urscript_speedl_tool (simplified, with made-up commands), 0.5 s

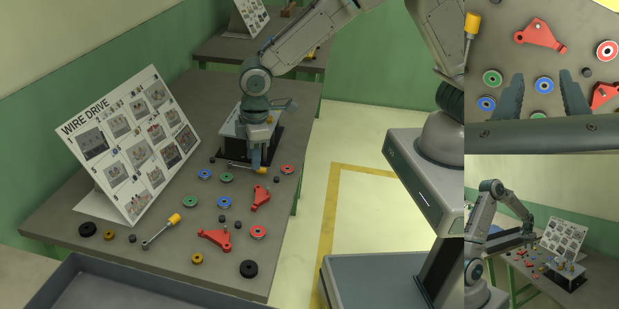R 48 533 722, 1 100 1, 19 0 -98, 38. Base. Camera 677, -1 58 81, 100 1 0

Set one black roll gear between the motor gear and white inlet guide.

speedl(in_tool([-0.080, 0.252, 0.062, -0.01, 0.00, -0.50]), a=5)
rq_move(166)
set_base([0.000, 0.000, 0.000])
